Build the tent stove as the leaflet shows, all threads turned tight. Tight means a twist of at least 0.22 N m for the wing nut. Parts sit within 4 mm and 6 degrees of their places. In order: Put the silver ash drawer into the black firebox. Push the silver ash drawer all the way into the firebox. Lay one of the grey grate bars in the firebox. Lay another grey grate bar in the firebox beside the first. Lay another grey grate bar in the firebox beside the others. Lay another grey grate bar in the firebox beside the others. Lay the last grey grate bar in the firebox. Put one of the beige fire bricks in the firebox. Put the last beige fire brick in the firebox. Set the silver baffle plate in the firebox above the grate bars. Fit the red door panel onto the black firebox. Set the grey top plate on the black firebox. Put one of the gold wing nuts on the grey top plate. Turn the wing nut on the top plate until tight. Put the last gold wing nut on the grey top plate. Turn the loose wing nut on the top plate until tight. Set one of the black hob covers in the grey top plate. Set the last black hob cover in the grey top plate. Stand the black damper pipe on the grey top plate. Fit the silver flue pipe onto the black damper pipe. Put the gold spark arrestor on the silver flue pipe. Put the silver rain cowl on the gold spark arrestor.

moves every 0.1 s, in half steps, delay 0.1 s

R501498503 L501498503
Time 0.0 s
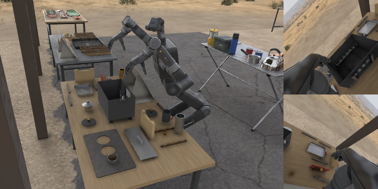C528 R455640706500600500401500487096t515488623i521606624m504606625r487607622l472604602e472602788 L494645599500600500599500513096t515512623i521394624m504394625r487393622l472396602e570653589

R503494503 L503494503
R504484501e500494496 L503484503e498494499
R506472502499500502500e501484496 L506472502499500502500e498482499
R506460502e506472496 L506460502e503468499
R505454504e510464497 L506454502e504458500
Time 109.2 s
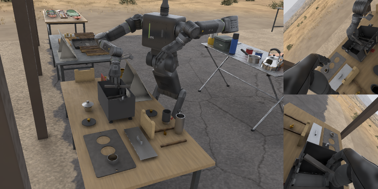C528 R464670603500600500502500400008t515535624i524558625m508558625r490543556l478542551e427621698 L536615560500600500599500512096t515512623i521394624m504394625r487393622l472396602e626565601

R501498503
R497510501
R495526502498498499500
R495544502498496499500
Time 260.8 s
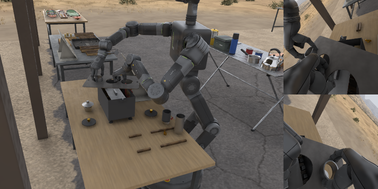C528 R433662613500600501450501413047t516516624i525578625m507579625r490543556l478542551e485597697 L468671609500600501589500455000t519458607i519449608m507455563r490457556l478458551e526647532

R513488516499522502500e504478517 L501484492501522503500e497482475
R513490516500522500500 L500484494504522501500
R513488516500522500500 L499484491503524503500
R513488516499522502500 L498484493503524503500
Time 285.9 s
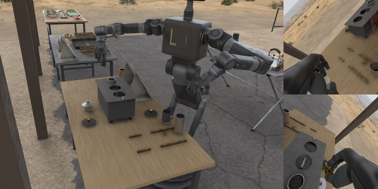C528 R439641622500600500512500401008t514532624i523556626m506555625r490543556l478542551e455603720 L573641517500600500599500511024t517480607i516427608m506457575r490460566l478461560e663607555

R537524454500464500500t503517495i498489495
R536526452500462500500
R539528449500460500500
R538526451499460502500
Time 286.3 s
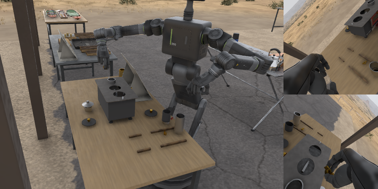C528 R445645615500600500532500405008t514532624i524556625m506554625r490543555l478542551e453609711 L573641517500600500599500511024t517480607i516427608m506457575r490460566l478461560e663607555

R540526453497460501500
R540526453498460499500
R540526453500460500500
R538526451500460500500
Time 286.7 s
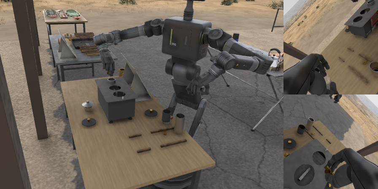C528 R453651605500600499556499417008t514532624i524556625m506554625r490543556l478542551e452615698 L573641517500600500599500511024t517480607i516427608m506457575r490460566l478461560e663607555

R538526451499460502500
R538526452499460502500
R538526452499460502500
R538526452500460500500
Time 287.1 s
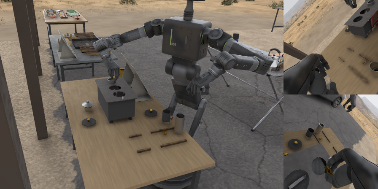C528 R460656596500600499576500436008t514532624i524556625m506554625r490543555l478542551e454619684 L573641517500600500599500511024t517480607i516427608m506457575r490460566l478461560e663607555

R538524452498462499500
R540526453498460499500e520502422
R538526452499460502500
R537526454499460502500
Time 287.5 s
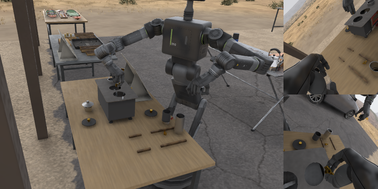C528 R468662586500600498591499458008t514532624i524556625m506554625r490543556l478542551e457621669 L573641517500600500599500511024t517480607i516427608m506457575r490460566l478461560e663607555

R537524454500462500500
R532522461500468500500
R520512476500478500500
hold
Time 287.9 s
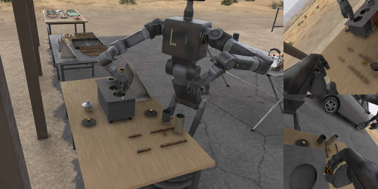C528 R475667577500600499598499482008t514532624i524556625m506554625r490543556l478542551e464621653 L573641517500600500599500511024t517480607i516427608m506457575r490460566l478461560e663607555

hold
hold
hold
hold
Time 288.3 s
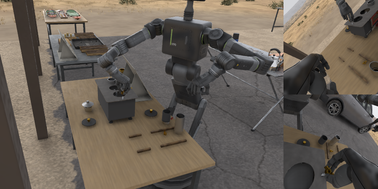C528 R476668576500600499599499487008t514532624i524556625m506554625r490543556l478542551e465620651 L573641517500600500599500511024t517480607i516427608m506457575r490460566l478461560e663607555

R499496502
R499496504
hold
hold
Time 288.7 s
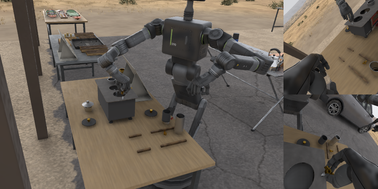C528 R476667575500600499599499487008t514532624i524556625m506554625r490543556l478542551e465620651 L573641517500600500599500511024t517480607i516427608m506457575r490460566l478461560e663607555

hold
hold
R499508502t504518494m500494497
R500518500497502501500
R500522500
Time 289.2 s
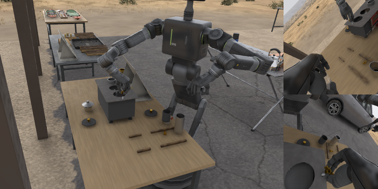C528 R475668576500600499599499487008t515532624i524556625m506554625r490543556l478542551e465620651 L573641517500600500599500511024t517480607i516427608m506457575r490460566l478461560e663607555

R499520502
R499516502
R499512502
hold
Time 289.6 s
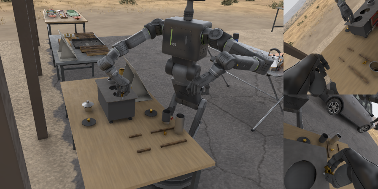C528 R475672575500600498599500486008t515532624i524556625m506554625r490543556l478542551e466622651 L573641517500600500599500511024t517480607i516427608m506457575r490460566l478461560e663607555

hold
hold
R499502504
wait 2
R497502503
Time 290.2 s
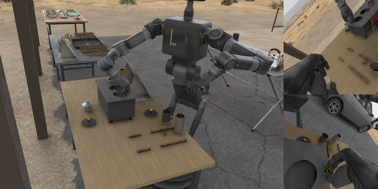C528 R475672575500600497599500486008t516532624i524556625m506554625r490543556l478542551e466622651 L573641517500600500599500511024t517480607i516427608m506457575r490460566l478461560e663607555

R497502501
R498502499
R500502500
R502502501t501517495i497488496
R503500503
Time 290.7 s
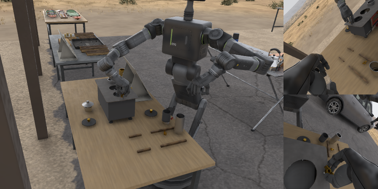C528 R475673575500600498599500486008t516532624i524557625m506554625r490543556l478542551e466622650 L573641517500600500599500511024t517480607i516427608m506457575r490460566l478461560e663607555

R504496506
R503496508
R502496507
R497498507
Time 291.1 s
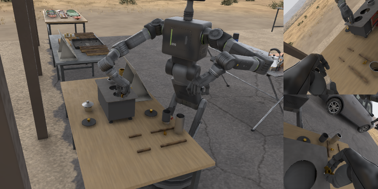C528 R475673575500600497599500486008t514532625i523556625m506554625r490543556l478542551e466623651 L573641517500600500599500511024t517480607i516427608m506457575r490460566l478461560e663607555

hold
R496498505t504518494i498490496
R495498502
R496498500
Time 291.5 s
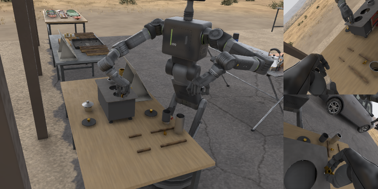C528 R475673575500600497599500486008t514532624i523556626m506555625r490543556l478542551e466623651 L573641517500600500599500512024t517480607i516427608m506457575r490460566l478461560e663606555

R498498499
R501498498
R504498500
R503498503
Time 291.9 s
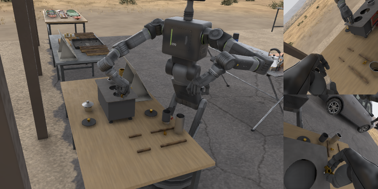C528 R475673575500600498599500486008t515533624i523557626m506555625r490543556l478542551e466623650 L573641517500600500599500511024t517480607i516427608m506457575r490460566l478461560e663607555

R502498507
hold
hold
R500502504
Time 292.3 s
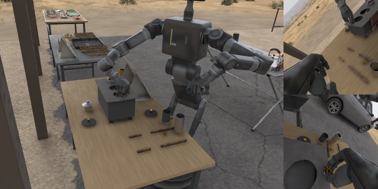C528 R475673575500600497599500486008t515532624i523557626m506555625r490543556l478542551e466623651 L573641517500600500599500511024t517480607i516427608m506457575r490460566l478461560e663607555

R500506504
R499510504
R500510504
R500506504
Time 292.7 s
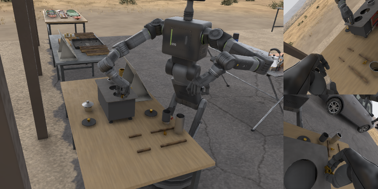C528 R475675575500600497599500486008t515533624i523557626m506555625r490543556l478542551e466623651 L573641517500600500599500511024t517480607i516427608m506457575r490460566l478461560e663607555

R500502504
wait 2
Rt501509498i499494498m500497499
Rt500501500i500500501m500499500
Rt500499500i500501500m500501500
Rt500499500i500502500m500502500
Rt500499499i500502499m500503499
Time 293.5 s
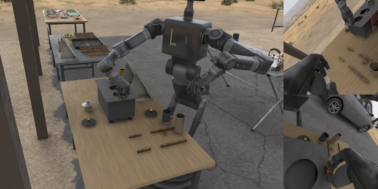C528 R475675575500600497599500486012t514530625i523558626m506556625r490543556l478542551e466623651 L573641517500600500599500511024t517480607i516427608m506457575r490460566l478461560e663607555

Rt501498500i500503500m500503500
Rt501492500i500510500m500512500r500498504l500499503
Rt501491500i500512500m500517500
Rt500495500m500511500r500498507l501498506
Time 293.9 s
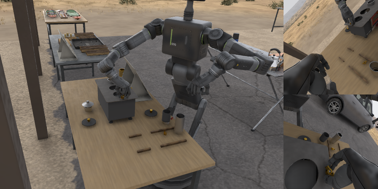C528 R475675575500600498599500486025t515525625i523565626m506565625r490542558l478541552e466624651 L573641517500600500599500511024t517480607i516427608m506457575r490460566l478461560e663607555

Rm500503500l500499503
Rr500500504l500500503
Rr500500502l500500502
R499494502r500500502
R499488502503500499500r500500502l501500501
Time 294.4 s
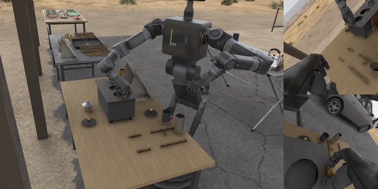C528 R475675575500600498599500486035t515522625i523571626m506571625r490541564l478540557e466624651 L573641517500600500599500511024t517480607i516427608m506457575r490460566l478461560e663607555

R504486506504500500500l501500501
R514490514
R522496519l500499501
R526498516
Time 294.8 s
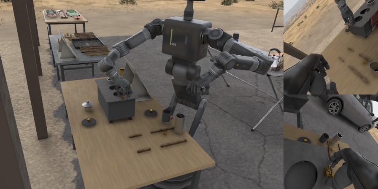C528 R476674576500600500599500486035t515522625i523571626m506571625r490541566l479540559e466623651 L573641517500600500599500511024t517480607i516427608m506457575r490460566l478461560e663607555

R524500509
R522498504e499500504
R522500500e500498500
R521498495
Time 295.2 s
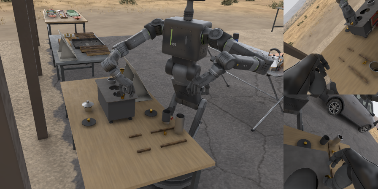C528 R481674578500600500599500486035t515521625i523571626m506571625r490541566l479539559e465625654 L573641517500600500599500511024t517480607i516427608m506457575r490460566l478461560e663606555

R520498488t500504499
R517498485t500506499
R512498481t498507499
R504498478t496507499
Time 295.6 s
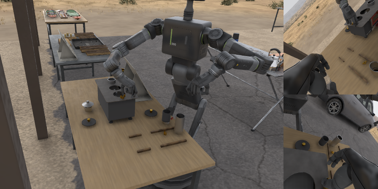C528 R484674576500600500599500485038t519518625i523571626m506571625r490541566l479539559e466625652 L573641517500600500599500511024t517480607i516427608m506457575r490460566l478461560e663606555

R499498476t493507499
R492498477t490507499
R486498482t491503499
R479498488t492500500
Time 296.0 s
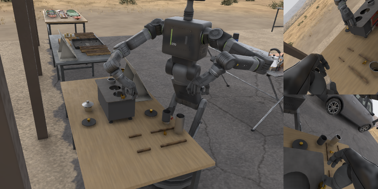C528 R484674573500600500599500485030t519526624i523571626m506571625r490541566l479539559e468624648 L573641517500600500599500511024t517480607i516427608m506457575r490460566l478461560e663606555

R476498495t494497500
R475498503t495495501
R477500510t497493501
R479500515t499492501
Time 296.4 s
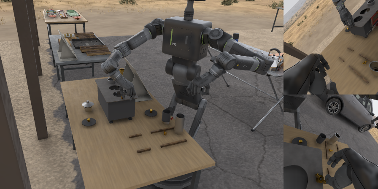C528 R481674570500600500599500486027t512529623i523571626m506571625r490541566l479539560e469622645 L573641517500600500599500512024t517480607i516427608m506457575r490460566l478461560e663607555

R483500521t501491501
R489500524t502491501
R494500526t504492501
R501500526t505494501
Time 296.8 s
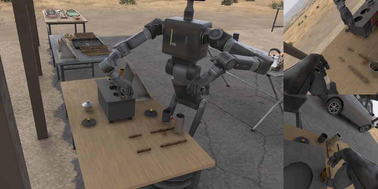C528 R478674573500600499599500486033t509523624i523571626m506571625r490541566l479539559e468622648 L573641517500600500599500512024t517480607i516427608m506457575r490460566l478461560e663606555

R508498524t506496501
R513498522t506499500
R519500516t507501500
R522500511t506503500
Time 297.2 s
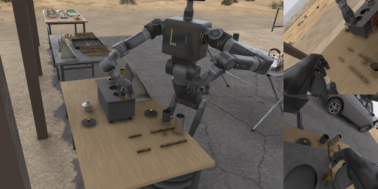C528 R479674577500600499599500486040t512517625i523571626m506571625r490541566l479539560e466624652 L573641517500600500599500511024t517480607i516427608m506457575r490460566l478461560e663606555

R524498505t506505500
R522498498t505506500
R521500491t503508500
R518500486t501509499
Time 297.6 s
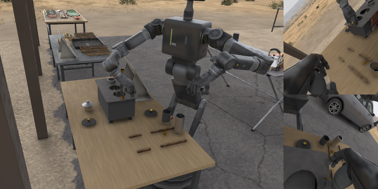C528 R482674577500600500599500486041t517516625i523571626m506571625r490541566l479539559e466625653 L573641517500600500599500511024t517480607i516427608m506457575r490460566l478461560e663606555

R513498484t500510499
R506498479t497509499
R500498478t495508499
R493498478t492506499
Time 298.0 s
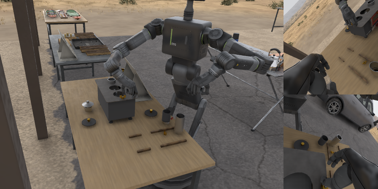C528 R484674575500600500599500485035t523522625i523571626m506571625r490541566l479539559e468625650 L573641517500600500599500511024t517480607i516427608m506457575r490460566l478461560e663606555

R488498482t490504499
R481498488t491499500
R478500496t492496500
R478500502t494493501
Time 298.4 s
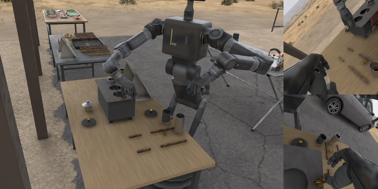C528 R483674571500600500599500485026t517530623i523571626m506571625r490541566l479539559e469623646 L573641517500600500599500512024t517480607i516427608m506457575r490460566l478461560e663606555

R477500510t496492501
R479498515t498491501
R481500521t499490501
R489500524t501491501
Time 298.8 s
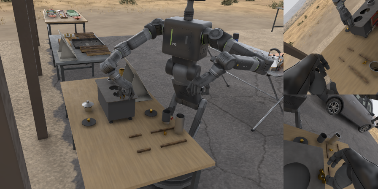C528 R479674571500600500599500486029t511527623i523571626m506571625r490541566l479539559e469623646 L573641517500600500599500511024t517480607i516427608m506457575r490460566l478461560e663607555

R494500526t503492501
R503498527t504494501e484502524
R508498524t505496501
R513500522t506499501
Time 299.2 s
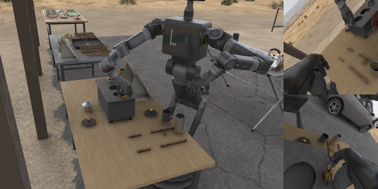C528 R478674575500600499599500486038t510519624i523571626m506571625r490541566l479539559e467623650 L573641517500600500599500511024t517480607i516427608m506457575r490460566l478461560e663606555

R519500516t507501500
R522500511t507503500
R523498502t506505500
R522498498t505507500
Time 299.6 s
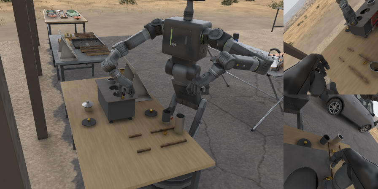C528 R480674578500600500599500486041t514515625i523571626m506571625r490541566l479539559e465624654 L573641517500600500599500511024t517480607i516427608m506457575r490460566l478461560e663607555

R521498491t503508499
R518498486t502509499
R514498482t500510499
R506496479t498509499
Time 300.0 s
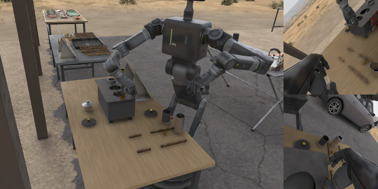C528 R484674576500600500599500486039t520518625i523571626m506571625r490541566l479539559e466625652 L573641517500600500599500511024t517480607i516427608m506457575r490460566l478461560e663607555

R500496478t495508499
R493496480t494506499
R488498482t492503499
R482498486t492501499
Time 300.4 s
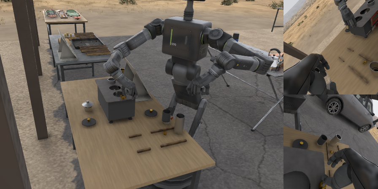C528 R484674573500600500599500485030t521527624i523571626m506571625r490541566l479539560e468624648 L573641517500600500599500511024t517480607i516427608m506457575r490460566l478461560e663607555

R477498493t492497500
R476498501t493495501
R476500508t495492501
R477500515t497491501
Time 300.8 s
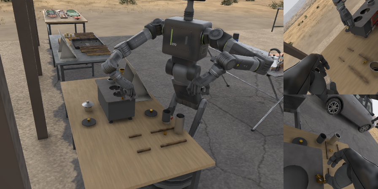C528 R481674571500600500599500486026t514531623i523571626m506571625r490541566l479539559e469623646 L573641517500600500599500512024t517480607i516427608m506457575r490460566l478461560e663607555

R482500519t499490501
R487500523t501490501
R494500526t503491501
R500498528t504493501
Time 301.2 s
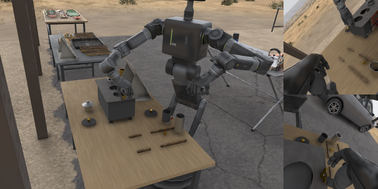C528 R478674573500600500599500486033t510524623i523571626m506571625r490541566l479539559e468623648 L573641517500600500599500512024t517480607i516427608m506457575r490460566l478461560e663607555

R505498521t505495501
Rt506498501
R502500507t507501501
Rt507503501
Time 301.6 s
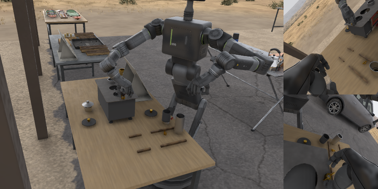C528 R478674576500600499599500486040t511517624i523571626m506571625r490541566l479539559e466624651 L573641517500600500599500511024t517480607i516427608m506457575r490460566l478461560e663607555

Rt506504501
Rt505504500
Rt504505500
Rt503505499
